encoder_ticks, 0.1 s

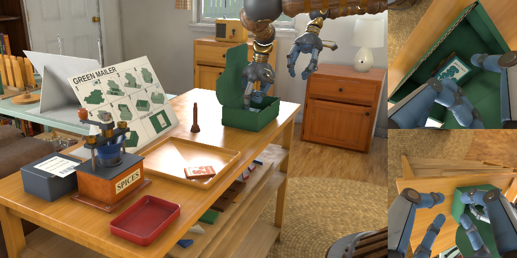R joints 79 81 -103 121 95 -60 -12, 555 -271 168, 8 49 -87, 62 66 43, 50, tips 0 -35 179, 35 0 179, 0 35 179, -34 0 178. L joints 19 84 -108 95 75 -70 -12, 667 -34 76, 10 -2 -99, 3 100 -2, 105, tips 0 62 178, -25 0 113, 0 -62 179, 14 0 153. Torso joints 352. Base. Camera 165 1340 537, 46 -81 -37, -87 -50 0
2945,2970,874,3429,3129,1367,1906,50,0,-35,179,35,0,179,0,35,179,-34,0,178,2268,2998,819,3129,2906,1249,1915,105,0,62,178,-25,0,113,0,-62,179,14,0,153,352,0,0,2048

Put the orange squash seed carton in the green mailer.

2944,2970,873,3429,3127,1367,1907,50,0,-34,178,36,0,179,0,35,179,-34,0,179,2305,3034,837,3181,2934,1229,1915,105,0,62,178,-25,0,113,0,-62,179,16,0,151,352,0,0,2048
